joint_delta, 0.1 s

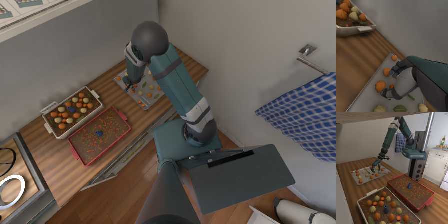R joints -32 42 112 -12 2, 528 309 70, 0 2 -100, 86 50 2, 46, tips 15 16 125, 21 77 125, 4 77 125. Torso joints 644. Base. Camera -7 159 790, 35 -9 -93, -25 -97 0

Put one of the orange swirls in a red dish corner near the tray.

R499530493477500501t500500500i500499500m500500500 B500500500
